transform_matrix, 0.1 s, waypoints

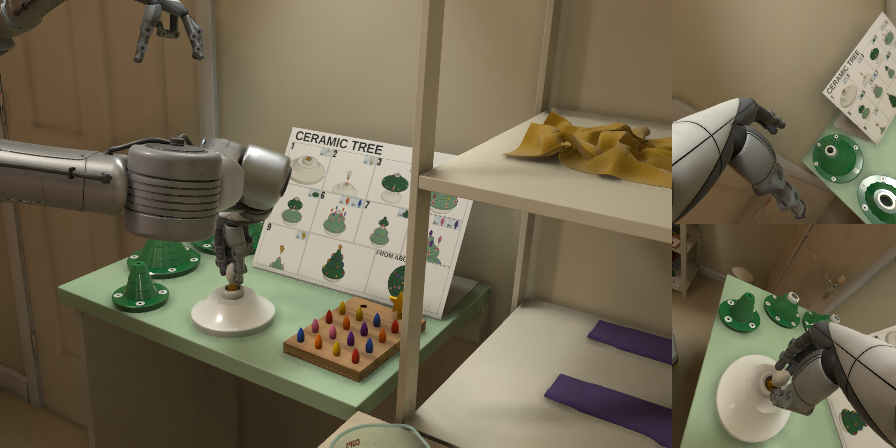R 638 -135 92, 0 -1 -100, 12 99 -1, 27, tips 15 29 134, 26 72 136, 7 72 136, -11 44 71. L 697 239 409, 0 0 -100, -100 0 0, 104, tips 9 10 133, 26 -112 135, 6 -113 135, -11 -44 72. Base. Camera 86 -1229 655, 54 76 -36, 82 -57 2
right matrix: -0.993 0.115 0.005 0.638 0.115 0.993 -0.011 -0.135 -0.006 -0.010 -1.000 0.092; gripper: 0.027; thumb: 0.015 0.029 0.134; index: 0.026 0.072 0.136; middle: 0.007 0.072 0.136; ring: -0.011 0.044 0.071
left matrix: 0.000 -1.000 -0.002 0.697 -1.000 0.000 0.000 0.239 0.000 0.002 -1.000 0.409; gripper: 0.104; thumb: 0.009 0.010 0.133; index: 0.026 -0.112 0.135; middle: 0.006 -0.113 0.135; ring: -0.011 -0.044 0.072
base: 0.000 0.000 0.000

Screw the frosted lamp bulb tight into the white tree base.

right matrix: -0.927 -0.375 -0.002 0.638 -0.375 0.927 -0.006 -0.134 0.004 -0.005 -1.000 0.093; gripper: 0.028; thumb: 0.014 0.028 0.135
left matrix: 0.000 -1.000 -0.002 0.697 -1.000 0.000 -0.001 0.239 0.001 0.002 -1.000 0.409; index: 0.025 -0.112 0.135
